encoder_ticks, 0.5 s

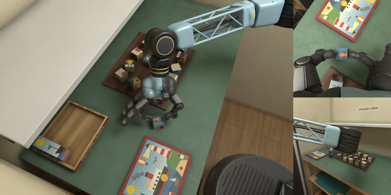R joints 46 103 83 102 -75 77 12, 631 149 59, -30 40 -87, 77 64 3, 41, tips 0 -33 158, 30 125 157, 0 31 160, -30 124 157. Torso joints 615. Camera 482 459 738, 29 -45 -84, -83 -56 1
2576,3215,2995,3208,1192,2922,2188,41,0,-33,158,30,125,157,0,31,160,-30,124,157,615

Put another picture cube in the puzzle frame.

2569,3231,2987,3189,1181,2927,2159,33,0,-27,158,30,125,157,0,26,160,-30,124,158,615
